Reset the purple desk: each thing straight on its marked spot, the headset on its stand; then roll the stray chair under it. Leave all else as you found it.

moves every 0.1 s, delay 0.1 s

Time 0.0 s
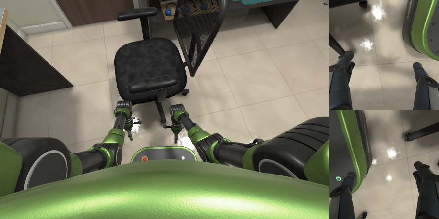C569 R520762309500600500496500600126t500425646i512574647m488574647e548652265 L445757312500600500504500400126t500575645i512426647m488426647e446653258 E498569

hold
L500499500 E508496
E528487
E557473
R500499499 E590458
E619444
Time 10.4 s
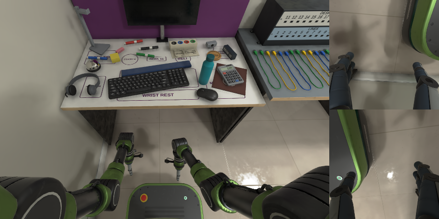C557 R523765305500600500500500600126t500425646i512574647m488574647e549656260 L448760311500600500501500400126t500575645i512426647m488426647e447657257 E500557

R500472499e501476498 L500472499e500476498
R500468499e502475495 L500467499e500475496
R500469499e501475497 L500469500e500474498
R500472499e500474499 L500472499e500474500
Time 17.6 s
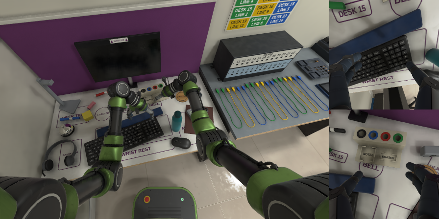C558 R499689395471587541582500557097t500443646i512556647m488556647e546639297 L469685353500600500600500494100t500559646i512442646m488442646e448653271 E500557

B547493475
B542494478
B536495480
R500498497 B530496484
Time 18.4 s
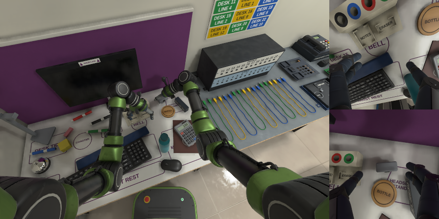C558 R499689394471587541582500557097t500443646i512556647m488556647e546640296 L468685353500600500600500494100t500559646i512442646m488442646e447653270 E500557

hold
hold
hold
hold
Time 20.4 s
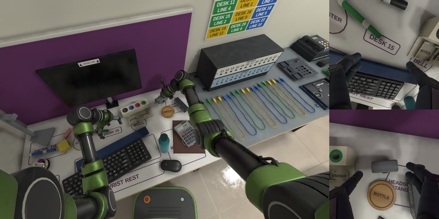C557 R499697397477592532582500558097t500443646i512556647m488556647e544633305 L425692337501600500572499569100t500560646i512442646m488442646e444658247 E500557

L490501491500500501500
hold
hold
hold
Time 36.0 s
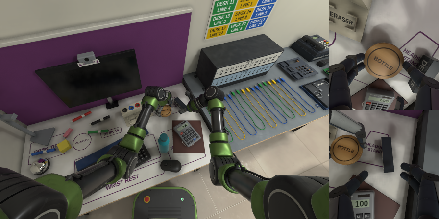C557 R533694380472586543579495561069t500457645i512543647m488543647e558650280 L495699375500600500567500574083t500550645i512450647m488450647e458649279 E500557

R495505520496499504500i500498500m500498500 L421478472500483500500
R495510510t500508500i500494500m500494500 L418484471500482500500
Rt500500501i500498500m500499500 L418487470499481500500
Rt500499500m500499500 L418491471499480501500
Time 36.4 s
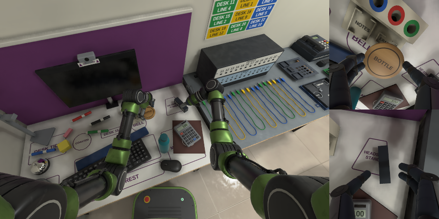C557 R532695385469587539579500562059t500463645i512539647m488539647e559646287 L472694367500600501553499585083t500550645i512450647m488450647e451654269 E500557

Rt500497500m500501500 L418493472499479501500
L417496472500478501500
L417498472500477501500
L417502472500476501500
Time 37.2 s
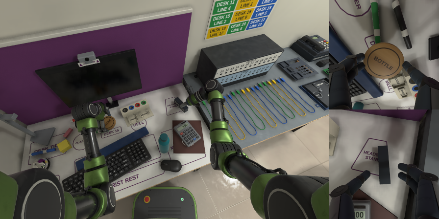C557 R532696386469587539579500562062t500460645i512539647m488539647e559646288 L412693347501600500495500600083t500550645i512450647m488450647e443657251 E500557

R500499499 L423512463500472501500
L430515459500477501500
L440520458500484501500
L459526466
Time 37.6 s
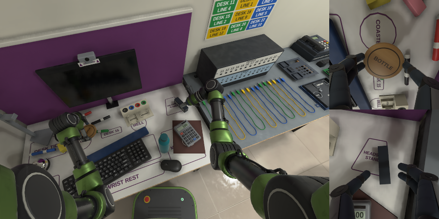C557 R532695386469587539579500562062t500460645i512539647m488539647e559646288 L390697336501600501469500595083t500550645i512450647m488450647e442658248 E500557

L476530477
L490528488
L496522495
L499513499
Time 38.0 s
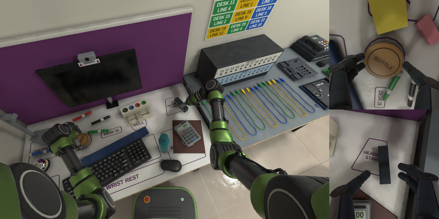C557 R532695386469587539579500562062t500460645i512539647m488539647e559646288 L381708328501600500465500594083t500550645i512450647m488450647e443658246 E500557

hold
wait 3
L500499499t500486500i500513500m500513500
L500498498t500495500i500504500m500504500
L500497498t500501500i500499500m500499500
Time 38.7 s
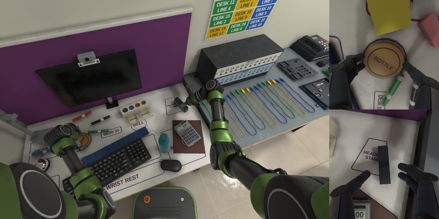C557 R532696386469587539579500562062t500460645i512539647m488539647e559646288 L381709328500600500465500594083t500550645i512450647m488450647e443658246 E500557

L500495498t500502500i500498500m500498500
L500484499t500503500i500497500m500497500
L500474499t500504500i500496500m500496500
L500476500t500506500i500495500m500495500
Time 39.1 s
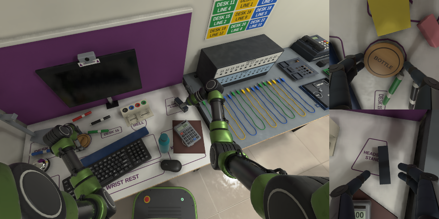C557 R532695386469587539579500562062t500460645i512539647m488539647e559646288 L381706328500600500465500594089t500553645i512447646m488447647e443658246 E500557

Li500496500m500496500
L501496499
hold
L500499499
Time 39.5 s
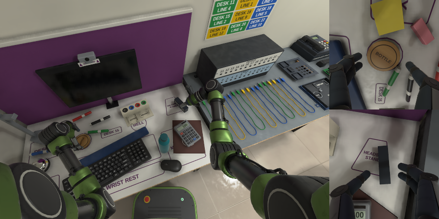C557 R532696386469587539579500562062t500460645i512539647m488539647e559646288 L381701328500600500465500594098t500559645i512443647m488443647e443658246 E500557

L502498500t500495500i500504500m500504500
L514493501i500505500m500505500
L530487503500501499500t500495500i500505500m500505500
L550481506501507496500t500495500i500504500m500504500
L564476507503514491500t500499500i500501500m500501500
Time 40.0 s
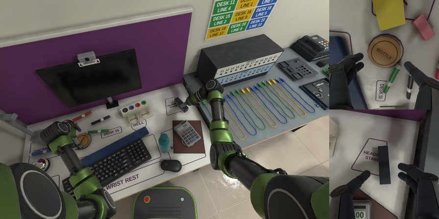C557 R532695386469587539579500562062t500460645i512539647m488539647e559646288 L387699329501600500466500594089t500553645i512448647m488448647e445658244 E500557

L574475507504524484500i500501500m500501500
L577475505503533478500
L579477505500539473500
L579478505498542471500
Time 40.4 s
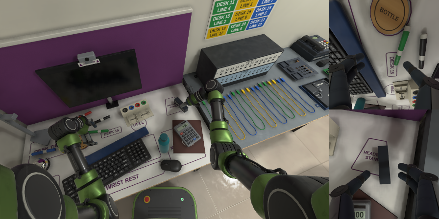C557 R532695386469587539579500562062t500460645i512539647m488539647e559646288 L409692331515599502488500599087t500553645i512449646m488449646e447658242 E500557

L580479504494543471500
L580479504492543472500
L581478504488541474500
L581478505486539476500
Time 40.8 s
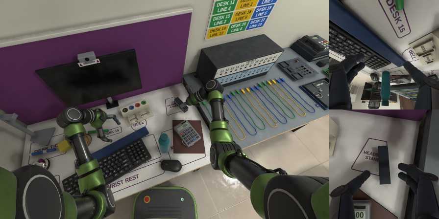C557 R532695386469587539579500562062t500460645i512539647m488539647e559646288 L440684333545587478544501590087t500553645i512449646m488449646e441657255 E500557

L582477505485535480500
L582477504486531484500
L580479502489522489500
L575483498493514493500
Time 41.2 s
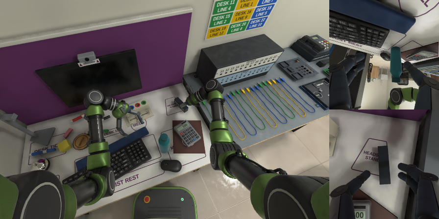C557 R532696386469587539579500562062t500460645i512539647m488539647e559646288 L465677333547571448574501568087t500553645i512449646m488449646e442654267 E500557

L562491493
L548499488
L531507486
L519510487
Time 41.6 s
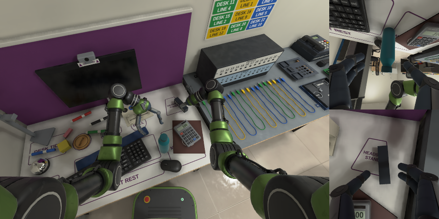C557 R532695385469587539579500562062t500460645i512539647m488539647e559646288 L489673331543565438582501558087t500553645i512449646m488449646e447654270 E500557

L509508491
L503504495500500499500
hold
hold
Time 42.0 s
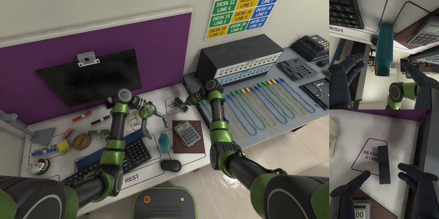C557 R532696386469587539579500562062t500460645i512539647m488539647e559646288 L492676329544565438581500558087t500553645i512449646m488449646e448654268 E500557

L508511488t500495500i500505500m500504500
L516522477m500505500
L519528471t500495500i500505500m500505500
L517524475t500495500i500505500m500505500
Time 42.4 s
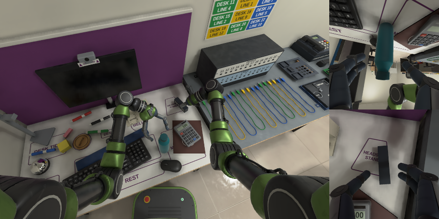C557 R532696386469587539579500562062t500460645i512539647m488539647e559646288 L495679325544565438582500558080t500549645i512452646m488452646e448655264 E500557

L510515484t500495500i500505500m500505500
L505508492t500495500i500505500m500505500
Lt500495500i500505500m500505500
L500500499t500495500i500505500m500505500
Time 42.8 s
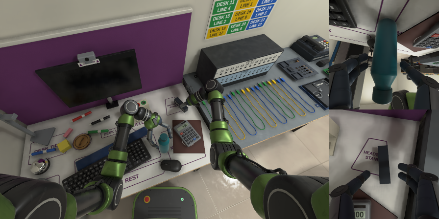C557 R532695386469587539579500562062t500460645i512539647m488539647e559646288 L499685319544565438582500558069t500544645i512458646m488457646e448656258 E500557

Lt500495500i500505500m500505500
Lt500495500i500505500m500505500
Lt500495500i500505500m500505500
Lt500495500i500505500m500505500
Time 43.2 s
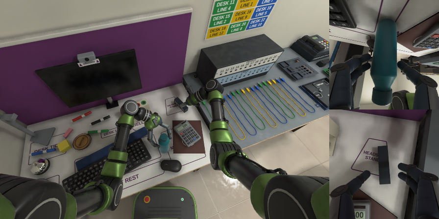C557 R532695386469587539579500562062t500460645i512539647m488539647e559646288 L499686319544565438582500558058t500538645i512463646m488463646e448656258 E500557

Lt500495500i500505500m500505500
Lt500501500i500501500m500505500
Lt500495499i500504499m500503499
Lt500485497i500510498m500510498
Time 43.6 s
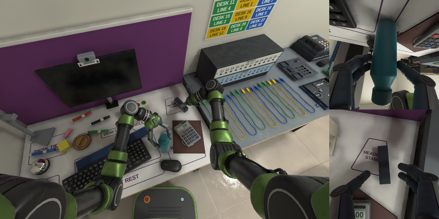C557 R532696386469587539579500562062t500460645i512539647m488539647e559646288 L499686319544565438582500558052t500536646i512466647m488467647e448656258 E500557

Lt500476493i500517496m500516496
Lt500475493i500518496m500518496
Lt500476493i500520496m500519496
Lm500520495
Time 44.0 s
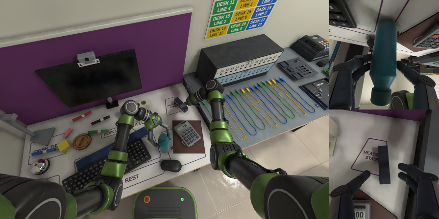C557 R532696386469587539579500562062t500460645i512539647m488539647e559646288 L499686319544565438582500558048t500533645i512467646m488467646e448656258 E500557

hold
Li500520495
hold
L499497499
L495486500500498500500
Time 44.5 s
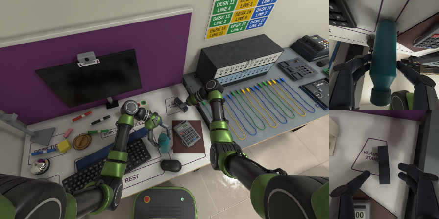C557 R532696386469587539579500562062t500460645i512539647m488539647e559646288 L499686319544565438582500558048t500533645i512467646m488467646e448657258 E500557

L486474500500495500500
L464469503500489500500
L442473505500483500500
L424481507500479500500
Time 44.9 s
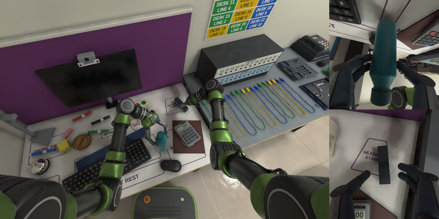C557 R532696386469587539579500562062t500460645i512539647m488539647e559646288 L495679320547565440578500562048t500533645i512467646m488467646e447657257 E500557

L417488508500477500500
L415494508500476500500
L415497508500474500500
L415499507500472500500
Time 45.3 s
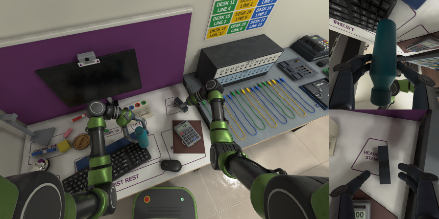C557 R532695386469587539579500562062t500460645i512539647m488539647e559646288 L465674324564565458556499583048t500533645i512467646m488467646e443657251 E500557

L415501506499470500500
L415502505499469500500
L415502503500469501500
L415501502500472501500
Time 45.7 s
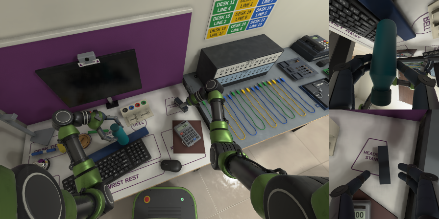C557 R532695386469587539579500562062t500460645i512539647m488539647e559646288 L436674326575564483523500597048t500533645i512467646m488467646e439657251 E500557

L415500501500475501500
L416499500500481501500
L416499499500487501500
L420502499500493501500
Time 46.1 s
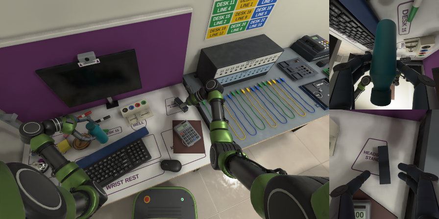C557 R532695386469587539579500562062t500460645i512539647m488539647e559646288 L407674327577564504494500600048t500533645i512467646m488467646e429655255 E500557

L427506498
L445513498
L464518499
L483520499
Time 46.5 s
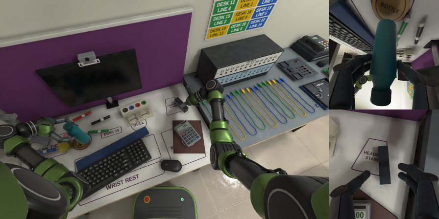C557 R533695386469587539579500562062t500460645i512539647m488539647e560646288 L385677327577564508490500600048t500533645i512467646m488467646e417651260 E500557

L494518499
L499512499
hold
hold
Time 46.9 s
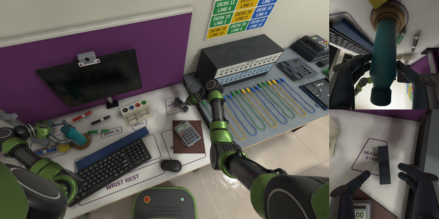C557 R532695386469587539579500562062t500460645i512539647m488539647e559646288 L380683327576564507490500600048t500533645i512467646m488467646e414650261 E500557

hold
R495513506t500505500i500495500m500495500 L500499499t500488497i500510498m500510498
R491526512500501500500 L499498498t500499500i500501500m500501500
R489531514t500505500i500495500m500495500 Lt500501500i500499500m500499500
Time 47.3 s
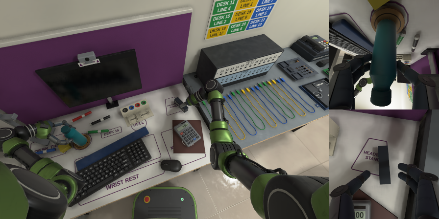C557 R532696386469587539579500561060t500461646i512538647m488538647e559646289 L380683327576564508490500600049t500533645i512467646m488467646e414650261 E500557

R491526512t500505500i500495500m500495500 L498496498t500502500i500497500m500497500
R495515506t500505500i500495500m500495500 L491490498t500503500i500496500m500496500
R498506502t500505500i500495500m500495500 L482483497t500507500i500493500m500493500
Rt500505500i500495500m500495500 L473475496i500495500m500495500
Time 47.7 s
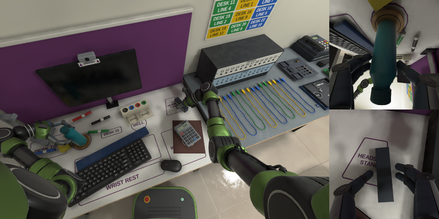C557 R529706390469587539579500561047t500468646i512532647m488532647e558643294 L379682326576564507490500600055t500536645i512464646m488464646e413649261 E500557

Rt500505500i500495500m500495500 L469472496
Rt500505500i500495500m500495500 L477478497
Rt500505500i500495500m500495500 L488488498t500501501
Rt500505500i500495500m500495500
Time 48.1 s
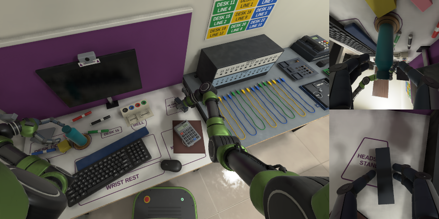C557 R529706391470587540579500561036t500474646i512526647m488526647e558643294 L369674326576564508490500600065t500542645i512460646m488459646e405645264 E500557

Rt500505500i500495500m500495500
Rt500505500i500495500m500495500
Rt500501500i500499500m500499500
Rt500506497i500496498m500496498
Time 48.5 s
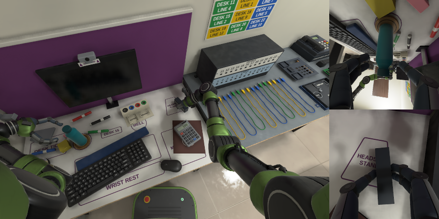C557 R529706391470587540579500561027t500478646i512522647m488522647e558643294 L368673325576564507490500600066t500542646i512460646m488459646e404645264 E500557

Rt500511496i500492497m500492497
Rt500514495i500490497m500489497
R502499499i500490497m500490497 L502499499
R502500499t500512496 L503499499
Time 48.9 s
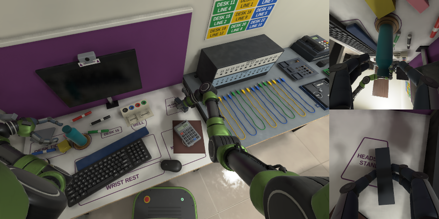C557 R529706391470587540579500561025t500479645i512521646m488521647e558643294 L368673325576564507490500600066t500542646i512460646m488459646e404645264 E500557

hold
hold
R501499499500501500500 L501499500
hold
